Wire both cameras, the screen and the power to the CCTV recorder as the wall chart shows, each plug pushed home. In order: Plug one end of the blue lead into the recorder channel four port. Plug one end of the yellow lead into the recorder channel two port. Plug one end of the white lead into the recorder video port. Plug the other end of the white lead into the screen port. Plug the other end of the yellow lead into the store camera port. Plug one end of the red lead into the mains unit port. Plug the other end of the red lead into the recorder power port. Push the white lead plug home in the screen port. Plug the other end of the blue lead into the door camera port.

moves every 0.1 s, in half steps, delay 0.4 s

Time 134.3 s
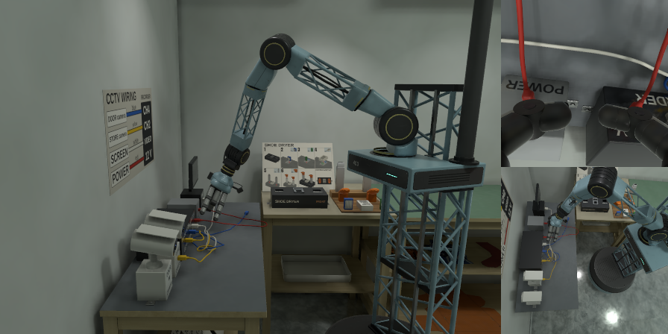C512 R454633658453588492513499401025t500475657i530625656m500523660r470625657e526471622

R493514624499498498500
R497522612
R496522593
R498514560
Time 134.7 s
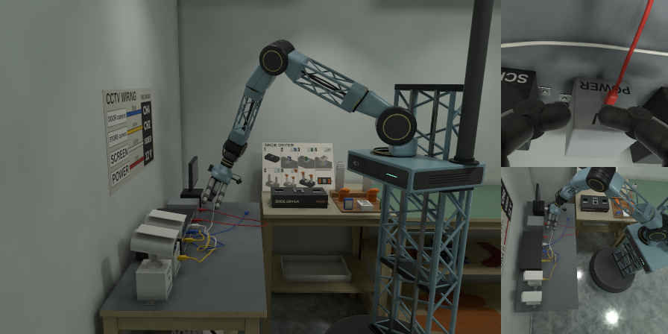C512 R452631684455589491514497401025t500475657i530625657m500523660r470625657e526476636

R497506531
R498502508
R499500503501502502500
hold
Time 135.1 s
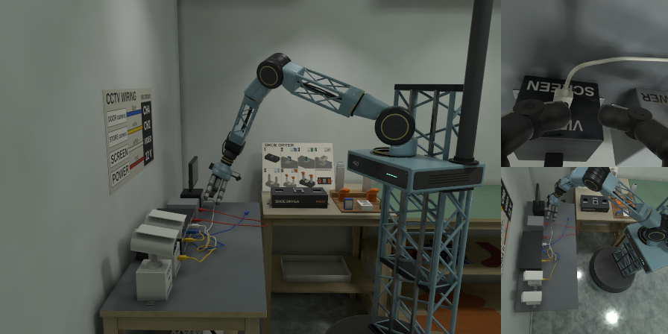C512 R452635708456589489515496401025t500475657i530625657m500523660r470625657e525488647

hold
hold
hold
R499504498
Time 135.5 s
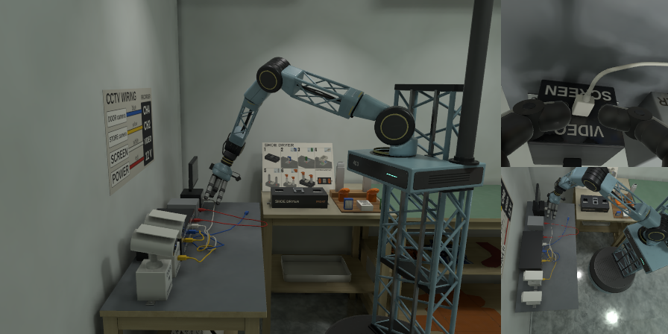C512 R451636712455589490515496401025t500475657i530625657m500523660r470625657e525491650

R498508497
R497512495
R497516495
R497518495
R495518496
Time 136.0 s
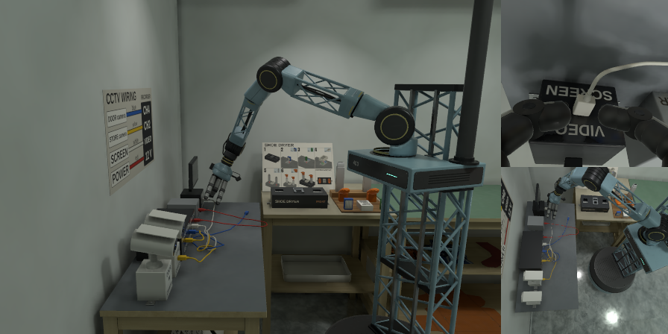C512 R451636712455589490515496401025t500475657i530625657m500523660r470625657e525491650

R496514498
R498510497
R499506498
hold
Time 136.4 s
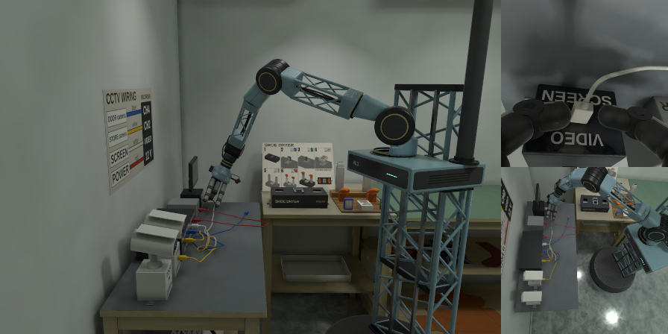C512 R451639711455589490515496401025t500475657i530625657m500523660r470625657e524493650

hold
Rt500502500m500498500
Rt500505500m500495500
hold
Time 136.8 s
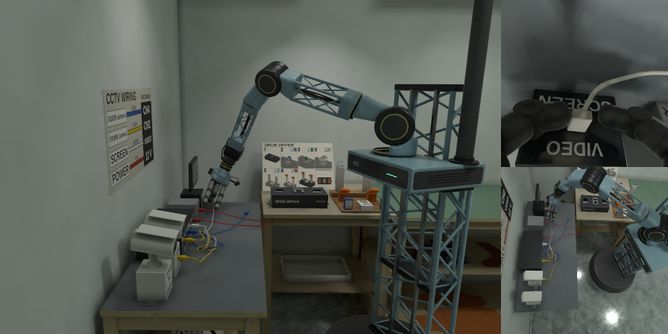C512 R450641710455589490515496401025t500475657i530625657m500523660r470625657e523495650

Rm500495500
Rt500498500m500495500
Rm500495500
Rm500495500
Rt500503499i500499501m500497498r500499501
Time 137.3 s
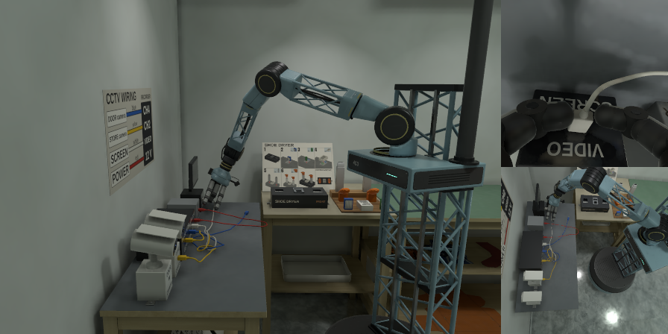C512 R450642711455589490515496401018t500478658i530625657m500519660r470625657e523495650

Rt500507497i500494505m500492495r500494505
Rt500509497i500493506m500491494r500493506
Ri500493506m500489494r500493506
Rt500508497i500492506r500492506
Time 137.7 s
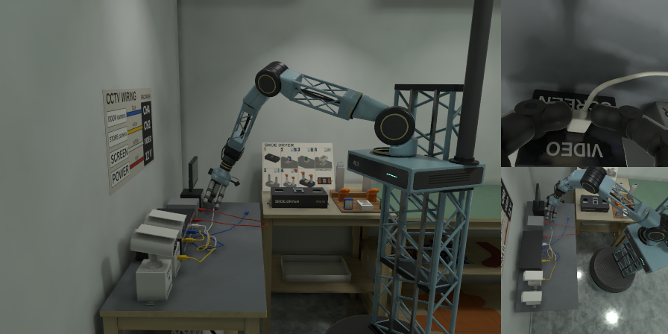C512 R450642710455589490515496401016t500476658i530625657m500515661r470625657e523495650

R500498500500498500500i500492506r500492506
Ri500492506r500492506
Rt500509496i500492505m500487493r500492505
Rt500508497i500492505m500488494r500492505
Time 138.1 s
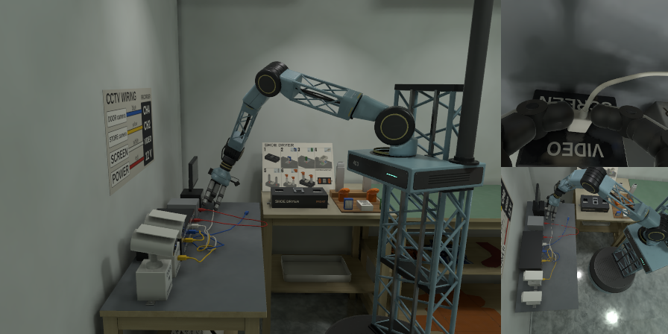C512 R450642710455589490515496401015t500478658i530619662m500516660r470619662e523495650

Rt500509496i500493504m500486492
R500500500499498498500t500511494i500493504m500483490r500494504
R500500500501496497500t500512493i500494503m500481488r500495503
R499500503501494494500t500513493m500479487
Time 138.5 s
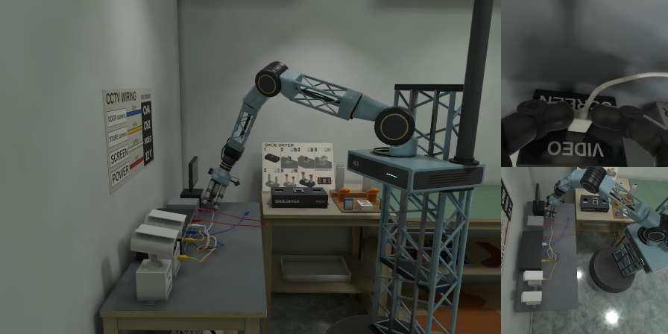C512 R450642711455589490515496401014t500478658i530608670m500516660r470608670e523495650

R499500503501492494500t500510494i500495502m500483490
R498500501501494497500t500508496i500495502m500486493r500498501
R497500502t500507496m500488493
R496500501500498500500t500508496i500497501m500487492r500499500
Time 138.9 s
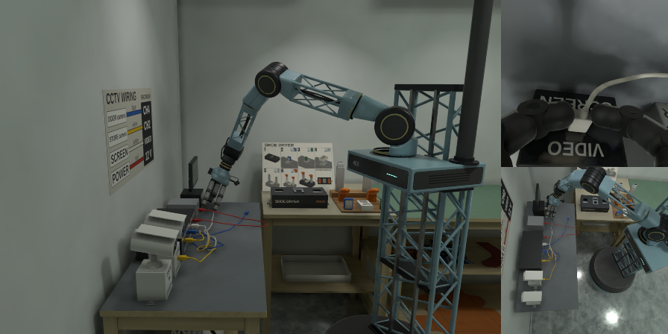C512 R450641711457589489517496402014t500478658i530600674m500516661r470601674e523495650

R493500500t500509495m500484491
R490500500t500511494m500482489r500499500
R487498499t500512494m500480488r500498501
R484498499t500514493i500501500m500477486r500497501
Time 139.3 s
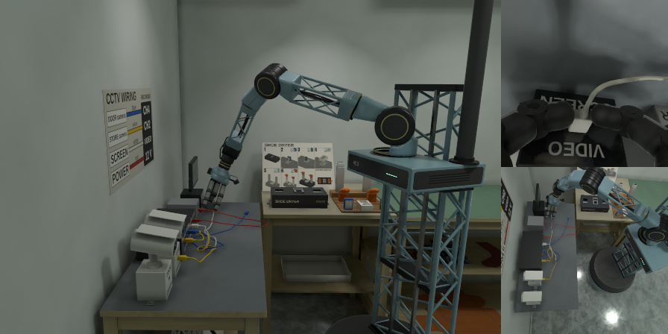C512 R450641711459590488520496402014t500478658i530595676m500516661r470599675e522497650

R479500498t500515492m500475484
R479500498r500498501
R478498496r500499500
R479498498
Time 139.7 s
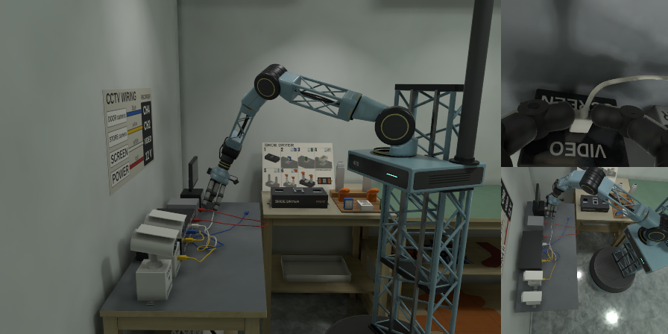C512 R449642712459590487521496402014t500479657i530594676m500516661r470598675e522498650

hold
hold
R497502499500500500500
hold
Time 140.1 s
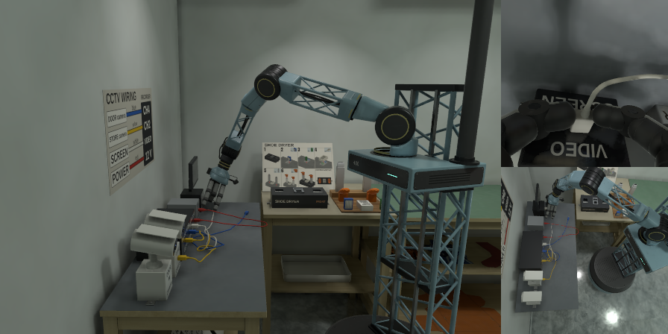C512 R449642712459590488520496402015t500480657i530595676m500517661r470595676e522498650

hold
R496502498
R500500500500500500500
hold
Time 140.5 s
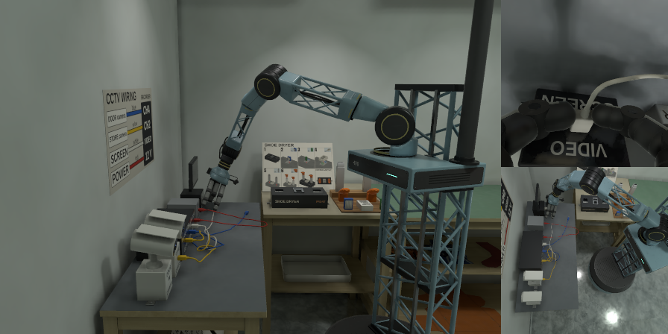C512 R449642712459590488520496402014t500480657i530595676m500517661r470595676e522498650

hold
hold
R500500500
hold
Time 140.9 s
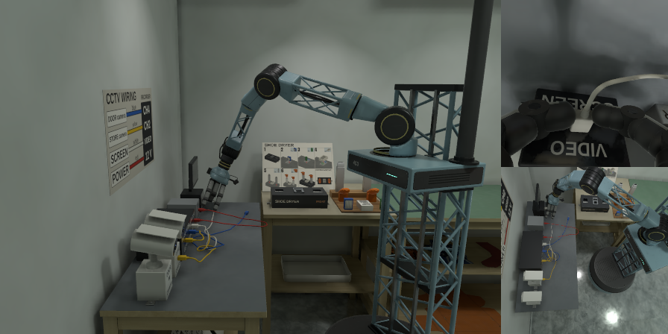C512 R449641712459590488520496402014t500480658i530595676m500517661r470595676e522497650

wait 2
R490500500t500512493m500479488
R482502498t500505498m500491496
R484500499500498500500t500499500m500499500
R492500498m500499500
R501500497t500498500m500500501
